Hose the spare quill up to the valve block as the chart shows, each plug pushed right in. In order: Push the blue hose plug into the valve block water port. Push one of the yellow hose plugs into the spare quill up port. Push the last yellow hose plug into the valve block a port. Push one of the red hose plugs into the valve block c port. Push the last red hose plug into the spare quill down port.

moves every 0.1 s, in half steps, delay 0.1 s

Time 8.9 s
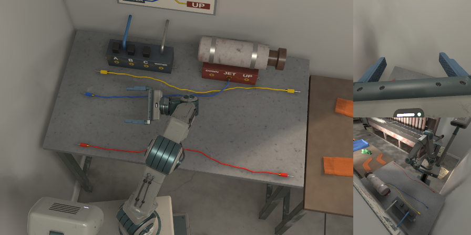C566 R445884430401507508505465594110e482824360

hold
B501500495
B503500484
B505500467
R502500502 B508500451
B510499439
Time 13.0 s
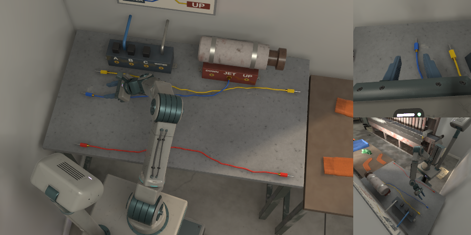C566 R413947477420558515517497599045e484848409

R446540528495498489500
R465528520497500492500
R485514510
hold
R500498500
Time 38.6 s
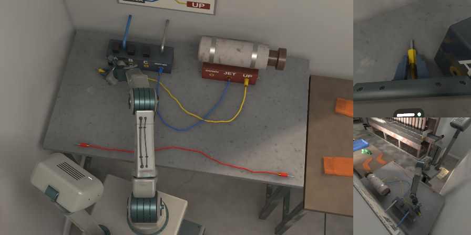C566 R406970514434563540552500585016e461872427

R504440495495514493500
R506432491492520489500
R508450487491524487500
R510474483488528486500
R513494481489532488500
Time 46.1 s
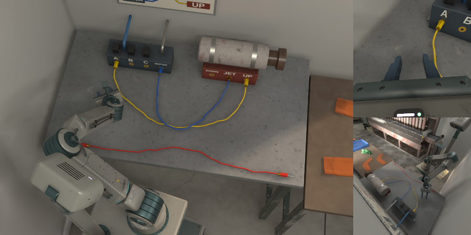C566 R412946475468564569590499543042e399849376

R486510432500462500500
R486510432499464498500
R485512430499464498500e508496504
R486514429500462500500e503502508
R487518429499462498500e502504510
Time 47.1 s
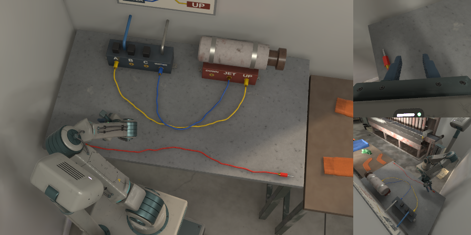C566 R405954437432566532542500591042e401849379

R492522433499466498500e491516509
R495518447499474498500e492512506
R496512463500482500500e493510505
R498506480
hold
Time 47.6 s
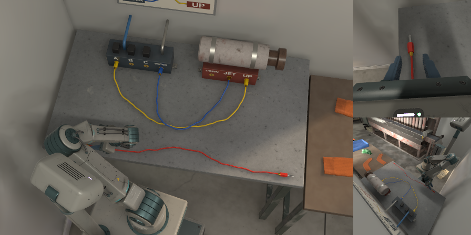C566 R402959421426566513517499599042e398852381

hold
hold
R486508505
R469518507
R452528512
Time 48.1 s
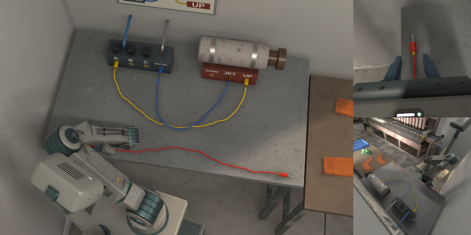C566 R400960420426566512516500599042e397854380

R443536513e470530492
R454536511e469534495
R472532505
R487522502500500500500
R497514500
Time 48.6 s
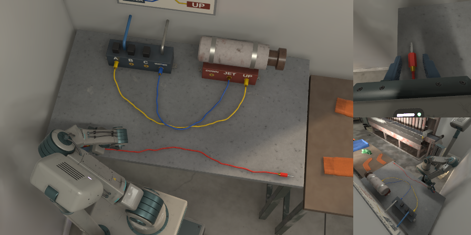C566 R389969423426566512516500599042e391861380

hold
hold
R500502500500500500460
R500502500500500500460
R500502500499500498465
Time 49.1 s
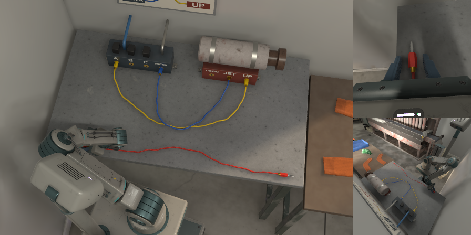C566 R389970423426566512516500599020e391862380

hold
hold
hold
R501482502500504500500
R502462506500508500500e512464475
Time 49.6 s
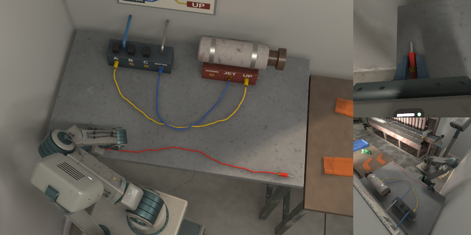C566 R389969423426566512517500599016e391860379

R504440519500516500500e523444464
R508430539500522500500e534436461
R517446566500530500500e529458482
R523472589500534500500e516488508
R528492605500538500500e506508525
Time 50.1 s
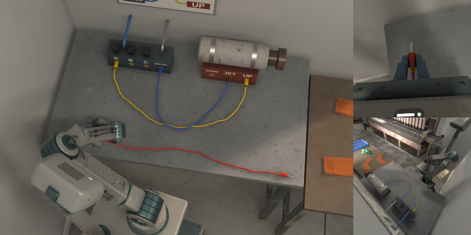C566 R392955437431567528538500592016e398849374

R531498610500538500500e500518532
R534500608500538500500e499522533
R538502603502538499500e500522532
R542502595502538499500e501520529
R548502586500538500500e501518526
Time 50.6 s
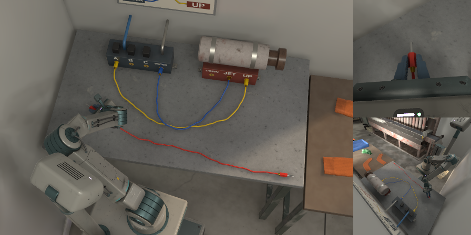C566 R402956465445567550568500573016e398854383

R556502576500538500500e503518525
R560502568502538499500e503516522
R566500559502540499500e502514520
R568500552500540500500e504512519
R576502542500538500500
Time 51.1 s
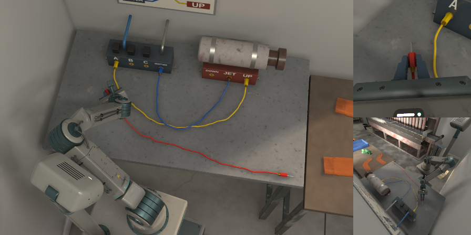C566 R417956481464567566588500548016e399858388

R580502534500538500500
R583500524500538500500
R589502518500538500500e504510517
R589504515502536499500
R583506517502536499500
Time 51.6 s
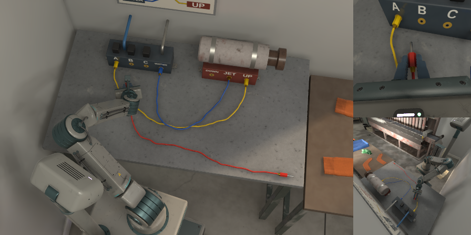C566 R442957490492566574599500511016e402861395

R567512529500534500500
R550516540500530500500
R530518543499524498500
R518516536499518498500
R508508519500510500500
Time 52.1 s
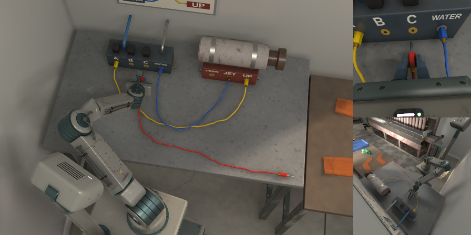C566 R454961499511566574599500485016e404866402

R502502506
hold
R500500500
R501500502
R504498512
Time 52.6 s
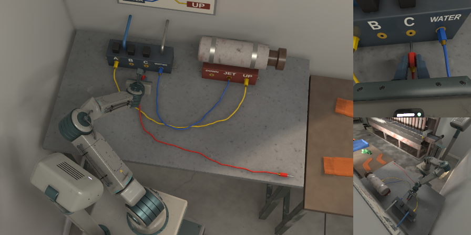C566 R454961500512566574599500484016e405866402

R504498524
R505498528
R505498528
R506498525500498500500
R504500524
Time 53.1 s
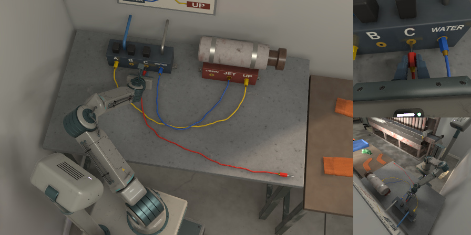C566 R456961507512567574599500484016e409866406

R503498525e511508512
R503498525
R503498532
R504498534
R504498541
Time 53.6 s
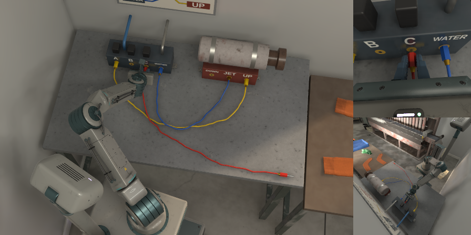C566 R456961511512568572599499484017e413866409

R503498547
R503498535
R502496530
hold
R505496531
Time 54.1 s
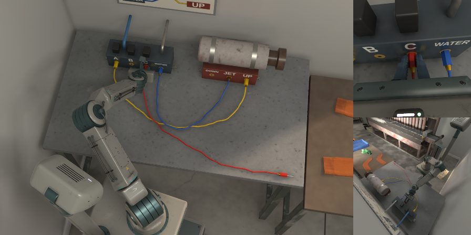C566 R457961513512568572599499484016e416866411

R504496529
R503496522
R502498513
R501498504
R498498497
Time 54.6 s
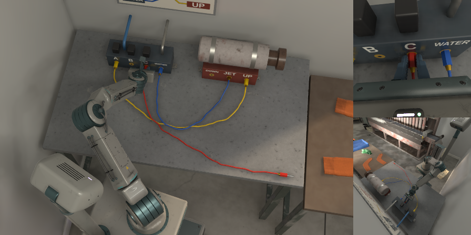C566 R457961513511568573599500485016e415866410

R499498496
hold
hold
R502498496502500499526
R499498496
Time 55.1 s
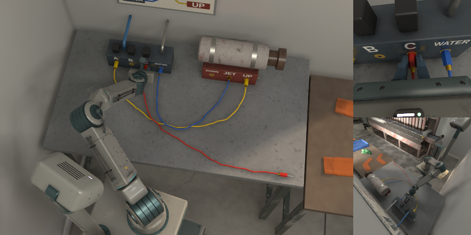C566 R457961513512567574599500485028e413868410

hold
R500500500
hold
hold
hold
R499486488
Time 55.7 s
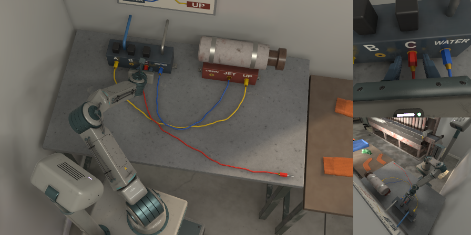C566 R456961513512566574599499485042e412868409

R497470475
R497452458498502501500
R505444445498504501500
R527450434500510500500
R551466430500516500500
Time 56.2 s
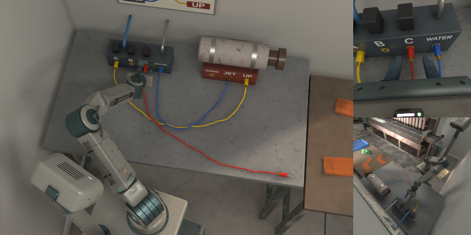C566 R458949501514566573598500481042e412855399

R571482430500520500500
R584492431500524500500
R588496433500526500500
R588496433500526500500e498498497
R589496432500526500500
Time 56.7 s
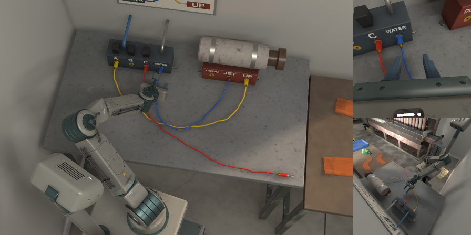C566 R480946482530566569592500460042e411851395

R586496432500526500500
R588498431500526500500
R588500431499524498500
R586500432499524498500
R586500432500526500500
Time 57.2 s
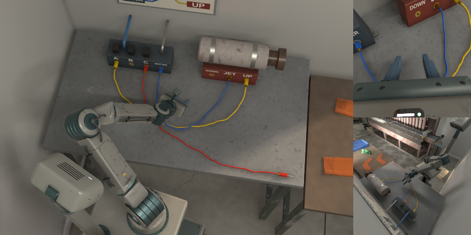C566 R504945463545566560580500440042e415851398

R586502432500526500500
R586504432500526500500
R586506432500526500500
R588506431499526498500
R588508433499526498500
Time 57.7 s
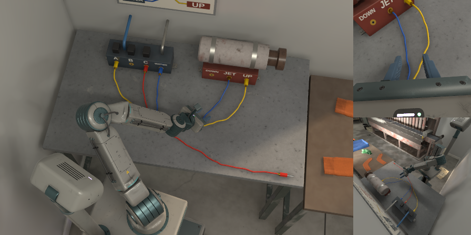C566 R527946444558566548563500423042e424853406

R589508435502524499500
R588510433502524499500
R585510430500526500500
R581512428500526500500
R580514426499524498500e564528538
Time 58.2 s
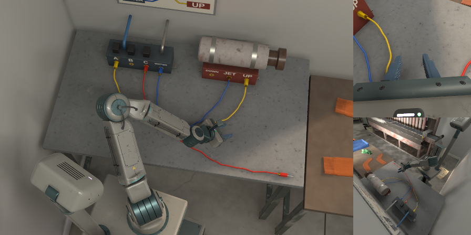C566 R548949427567566535546500411042e437856414

R581516428499524498500e571530535
R581516431500526500500e577526529
R583516430500526500500
R583516430500524500500
R583516430500524500500
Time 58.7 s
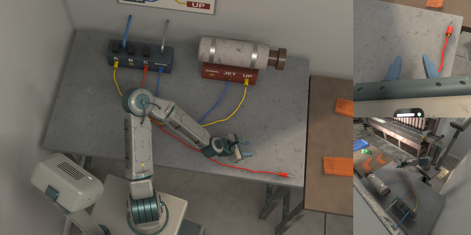C566 R573954406574565516522500402042e463864424

R581518431500526500500
R578516433499524498500
R572514439499522498500
R556512451500518500500
R537506466502512499500
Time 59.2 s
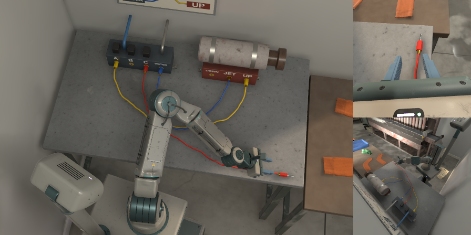C566 R593958389576565500501500400042e484869424

R517502483
hold
hold
hold
hold
R510508500500506500500
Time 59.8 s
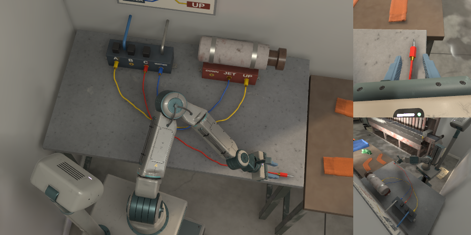C566 R595959387576565499499500400042e486870423

R523518501500512500500e511528509
R537530501498518501500e519544513
R542538497498520501500e527546510
R537538496500516500500e524546510
R525532497e520540508
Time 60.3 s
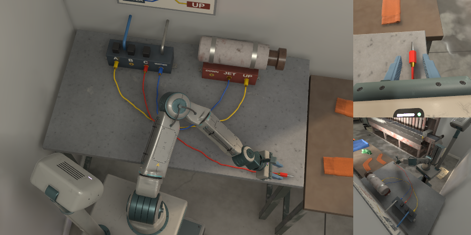C566 R602965386575565489487499401042e491878425

R512522499e509524506
R503514500
hold
hold
R500502500500502500500
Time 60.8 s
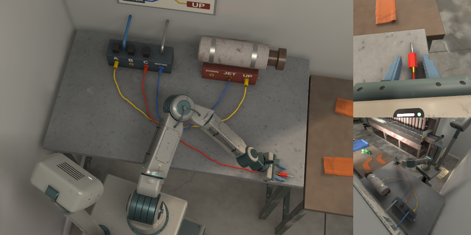C566 R605970386575565487484500401042e494884427

R500502500500502500460
R500502500500500500460
R500502503500498500474
hold
hold
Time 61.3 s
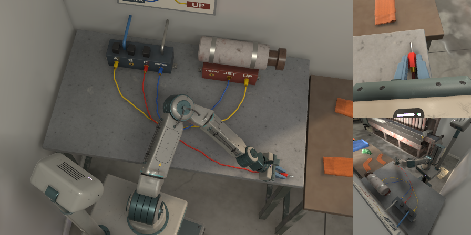C566 R605970386575565486483499401016e493885427

hold
R501484502501496502500
R499462506501492502500
R496438512501486502500
R492430530501478504500
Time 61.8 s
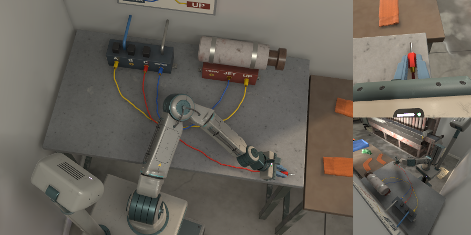C566 R605963387575565492489500401016e492877424

R488448555500470507500
R484474575500466507500
R480492590500464507500
R477500592500462507500
R472502593499462506500
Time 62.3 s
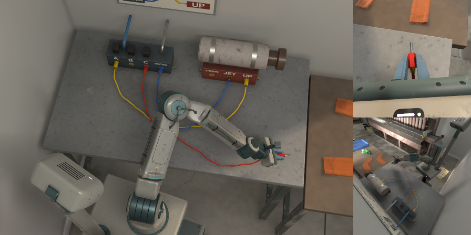C566 R600956407570570514520500402016e489864419

R468502593499462506500e481494504
R460502592498464504500
R453502589500464503500
R446500590500462500500
R438500585502462499500
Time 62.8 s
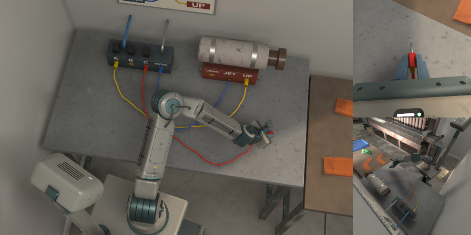C566 R590956430560573534550500413016e483863420

R428502582503464498500e455504512
R422502580503464498500e450506513
R415500577503466498500e450502509
R412500569505468497500e446496504
R407500563505468497500e445498502
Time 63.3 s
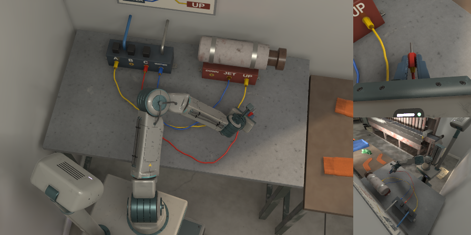C566 R569956452547570554575500434016e471863423

R403500561505470497500e444498500
R404500558505470497500e446498499
R404500558506470498500e449498497
R404502558504470499500e453500496
R411504561504470499500e457502498
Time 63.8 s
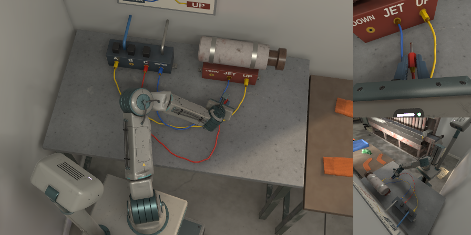C566 R541957470529566569592500461016e454863423

R428510565502470499500
R452518568502472499500
R477518558503476500500
R493516542501482502500
R499508523
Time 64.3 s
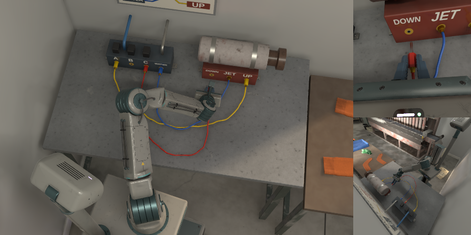C566 R529961486512565575599500484016e454868425

R500502507500498500500
R500500500
hold
hold
hold
R502500513
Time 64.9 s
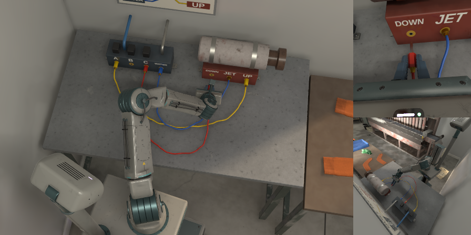C566 R529961487512565575599500484016e454868425

R507502527e503514508
R507502531
R505500528502500499500
R505498524
R504498524
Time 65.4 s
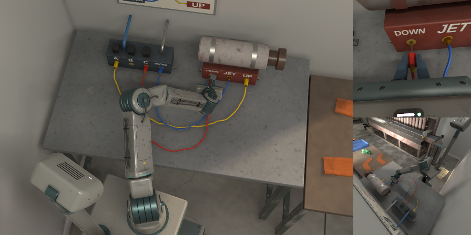C566 R531961494512564576599500485016e456871427

R504500527
R504500527
R505500531
R506500533e505514507
R507500541e503518508
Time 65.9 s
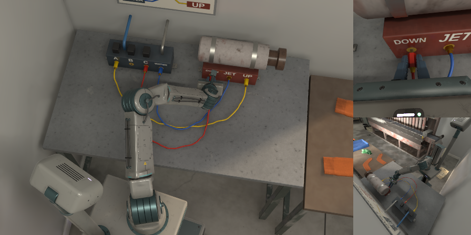C566 R532961499511566575599500485016e457872428

R506500543
R505500531
R506500533
hold
hold
R503500522
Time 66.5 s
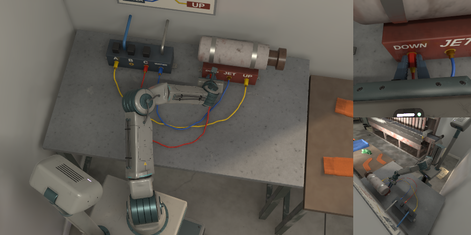C566 R532961500512566574599500484016e458873428

R502500513
R501500504
R500498497
R499498496
hold
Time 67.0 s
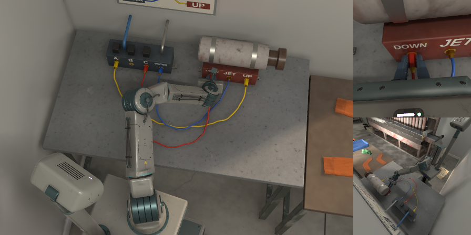C566 R532961500512565575599500484016e457872428

hold
R499498496501498502526
hold
hold
hold
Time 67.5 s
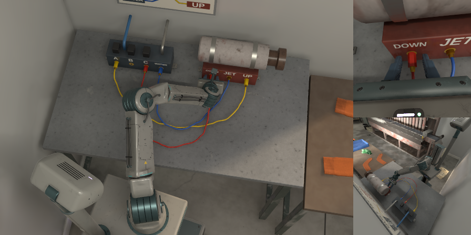C566 R532961500511565575599500485042e458872428

hold
R500500500
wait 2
R499486488
R496468473e485474486
R492450457
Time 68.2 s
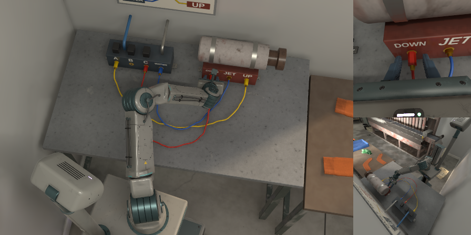C566 R531958497511565576599500485042e456870426

R490438448
R491430438
R490430431e479430453
R487430426e478430447
R486430424e482428439
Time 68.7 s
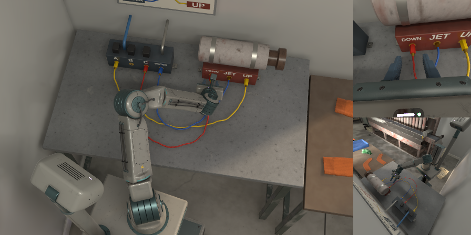C566 R528939480511564576599500485042e451852414

R487432423e486428432
R490436426e489434429
R491450443e493448441
R493466463
R497484482
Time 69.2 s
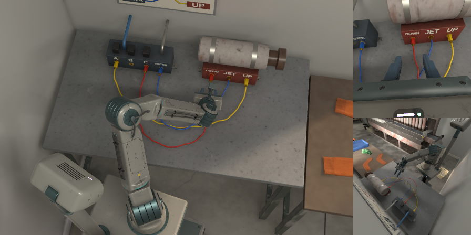C566 R525924463511564576599500485042e449836398

hold
hold
hold
hold
hold
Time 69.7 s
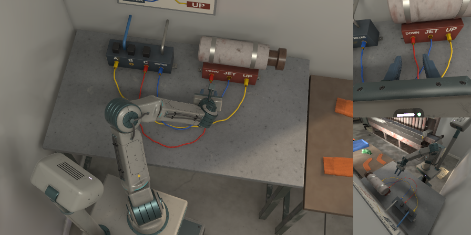C566 R525924463511565576599500485042e449835397

hold
hold
hold
hold
hold
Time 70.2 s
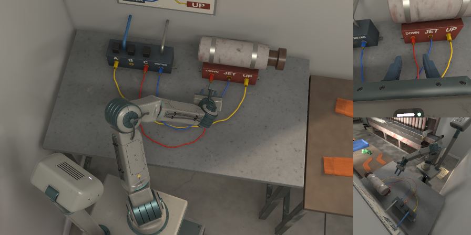C566 R525924463511565575599500485042e449835398

done
